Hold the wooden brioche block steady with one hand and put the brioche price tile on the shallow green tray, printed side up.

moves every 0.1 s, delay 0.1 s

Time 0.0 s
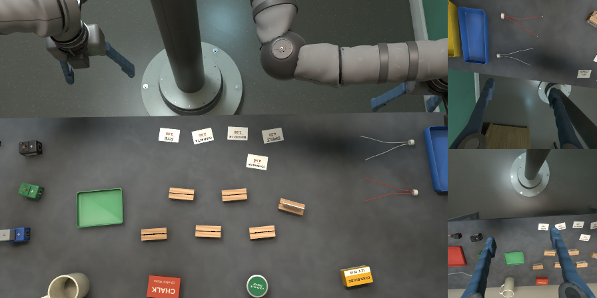C577 R432697340500600500599500512124e351650354 L614716328500600500400500501124e533671339

hold
Le498491499
Le495476497
Le493461497
Le493452498
Le494448500
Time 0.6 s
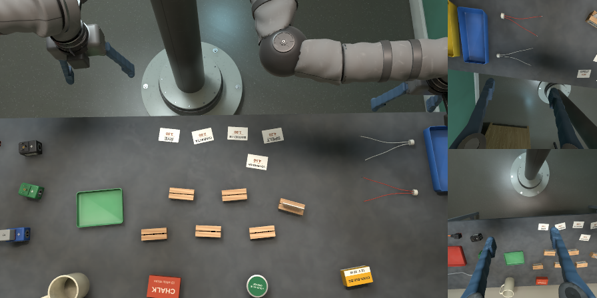C577 R432697340500600500599500512124e351650354 L614716328500600500400500501124e532661338

Le497447503
Le500447506
Le503447509
R501500500500500500460 L499500499500500499466e505449511
R506503496501504499460 L493503494498501500500e500462509
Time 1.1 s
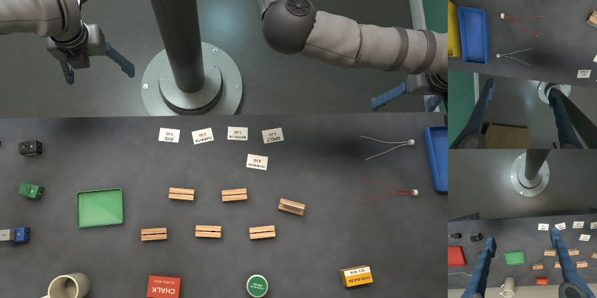C577 R432697340500600500599500512124e351650354 L614716328500600500400500501124e532639340

R513507491502509498460 L485507487495502500500e492479505
R522512485504515496500 L474513478492503501500e482493500
R529515481504519495460 L466517471489504502500
R533517479505522495460 L461520467488505502500
R534518478505523495460 L459521466487505502500
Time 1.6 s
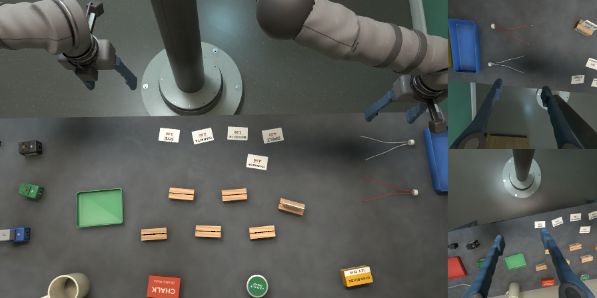C577 R440702335505600505600495492084e358656350 L604721319498599489400499505090e526634341

R535519477505523494460 L458521466487505502500
R535519477505523494460 L459521466486505502500e474504500
R535519477505523494465 L459521466486505502500e478499501
R536518476505523494500 L459521466486505502500e480499501
R535519477505523494500 L458520466486505502500e480503501
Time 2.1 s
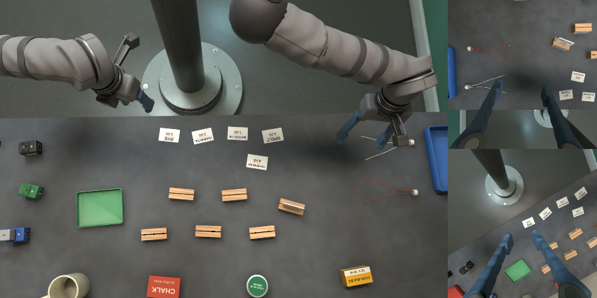C577 R456710324516598510590490457028e368666345 L586730304494595469401498514090e515636341

R535518476505524494500 L458521466486505502500e479508500
R535519476505524494500 L458521466486505502500
R535518476505524494500 L459521466486505502500
R536518477505523494500e527529499 L458520465486505503500
R536518476504523494500 L459520466486505503500
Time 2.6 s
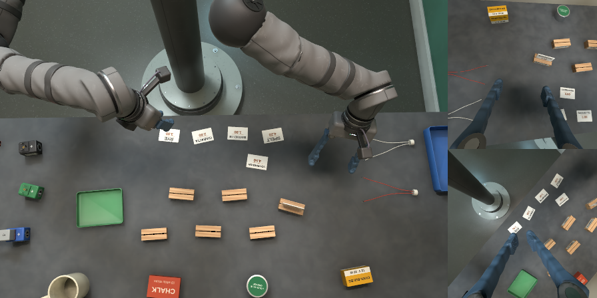C577 R470717315527596511570489430020e379676343 L569739290488587452402498521090e507641340

R536518476505523494500 L458521466486505503500
R535518476504524494500 L459520467486504502500
R535518476505524494500 L464517472488504502500
R534518477504523494500 L472513478491503501500
R530516479504520495500 L483508486494502501500
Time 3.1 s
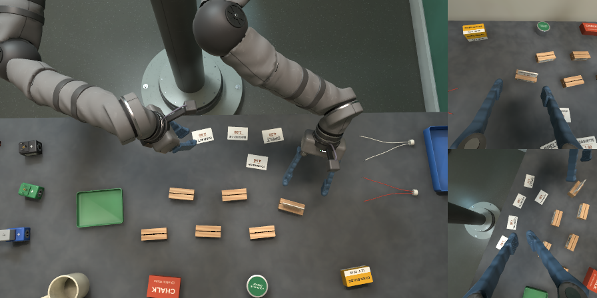C577 R484725305537593508543491410020e391686343 L554746278483578439404500527090e500648341

R523512484503516496500
R514507490501510497500
hold
R503501498
hold
